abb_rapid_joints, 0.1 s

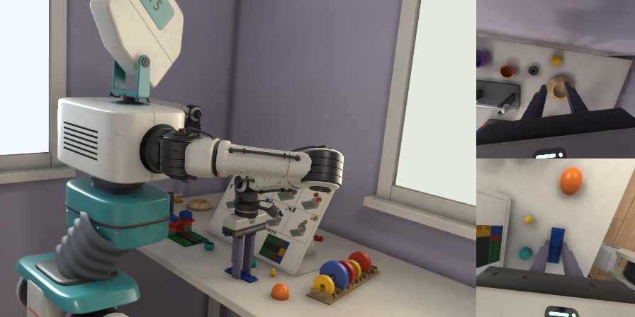R joints 92 55 -115 133 -106 73 -12, 308 -211 12, 0 0 -100, -100 -4 0, 31. L joints 100 38 -112 51 -74 83 -66, 600 382 114, 0 0 -100, 97 22 0, 46. Torso joints 285. Base. Camera -641 -1097 584, 70 69 -19, 71 -70 7
T_ROB_R: MoveAbsJ [92.0,55.5,-115.2,133.2,-105.6,72.5,-12.4], vmax, fine, tool0;
T_ROB_R: g_MoveTo 30.9;
T_ROB_L: MoveAbsJ [99.6,38.1,-111.7,51.1,-74.2,82.7,-66.5], vmax, fine, tool0;
T_ROB_L: g_MoveTo 46.0;
Set_torso [285.0];
Set_base [0.0,0.0,0.0];

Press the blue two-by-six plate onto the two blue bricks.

T_ROB_R: MoveAbsJ [93.3,55.9,-114.2,134.2,-103.9,73.8,-11.8], vmax, fine, tool0;
T_ROB_R: g_MoveTo 0.1;
T_ROB_L: MoveAbsJ [99.7,38.1,-111.7,51.2,-74.2,82.7,-66.4], vmax, fine, tool0;
